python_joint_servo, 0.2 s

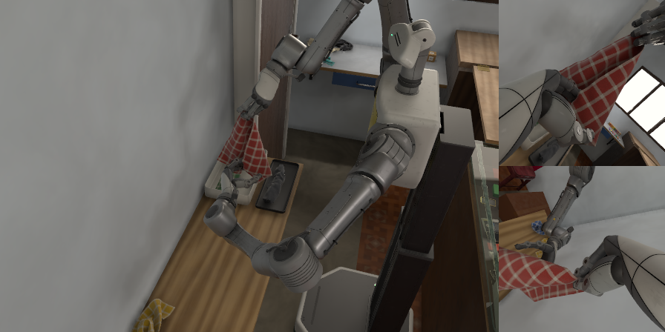R joints 168 19 -139 128 133 25 -17, 507 127 582, 61 9 -79, -14 99 0, 0, tips 18 45 135, 27 52 135, 8 54 137, -12 52 132. L joints 38 71 -71 105 6 50 129, 476 165 394, -57 -82 -10, -80 58 -16, 49, tips 13 -18 134, 25 -84 135, 7 -84 135, -12 -84 131. Torso joints 906. Base. Camera 178 1222 1371, 21 -72 -66, -96 -29 1
right.servo_j([2.932, 0.324, -2.431, 2.236, 2.328, 0.436, -0.305])
right.gripper.move(0.000)
right.move_thumb(0.018, 0.045, 0.135)
right.move_index(0.027, 0.052, 0.135)
right.move_middle(0.008, 0.054, 0.137)
right.move_ring(-0.012, 0.052, 0.132)
left.servo_j([0.663, 1.243, -1.243, 1.828, 0.103, 0.875, 2.255])
left.gripper.move(0.049)
left.move_thumb(0.013, -0.018, 0.134)
left.move_index(0.025, -0.084, 0.135)
left.move_middle(0.007, -0.084, 0.135)
left.move_ring(-0.012, -0.084, 0.131)
torso.move(0.906)
base.move(0.000, 0.000, 0.000)

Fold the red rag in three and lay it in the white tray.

right.move_thumb(0.021, 0.074, 0.122)
right.move_index(0.021, 0.038, 0.129)
right.move_middle(0.006, 0.043, 0.131)
left.move_thumb(0.013, -0.019, 0.134)
left.move_index(0.025, -0.083, 0.135)
left.move_middle(0.006, -0.084, 0.135)
